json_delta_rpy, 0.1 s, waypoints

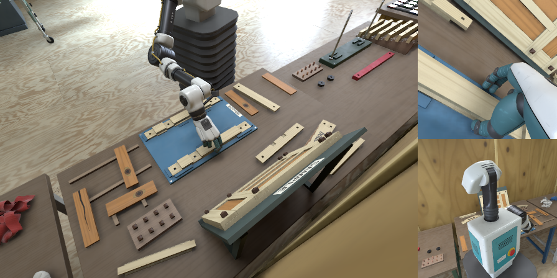R 476 -539 859, -2 1 -100, 97 -26 -2, 56, tips 15 10 124, 24 81 125, 6 81 125, -10 40 64, -21 39 58. Base. Camera 831 -923 1560, -43 44 -79, 77 64 -6

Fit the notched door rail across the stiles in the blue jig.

{"arm": {"position": {"x": 7.7, "y": 6.4, "z": 30.0}, "rotation": {"roll": -0.1, "pitch": -0.1, "yaw": 0.0}, "grip": 0.56, "thumb": {"thumb_x": -0.1, "thumb_y": 2.3, "thumb_z": 0.0}, "index": {"index_x": 0.0, "index_y": 0.4, "index_z": 0.0}, "middle": {"middle_x": 0.0, "middle_y": 0.1, "middle_z": 0.0}, "ring": {"ring_x": 0.0, "ring_y": 0.0, "ring_z": 1.2}, "little": {"little_x": 0.2, "little_y": -0.1, "little_z": 0.9}}, "base": {"forward": 0.1, "left": -0.1, "turn_left": 0.0}}
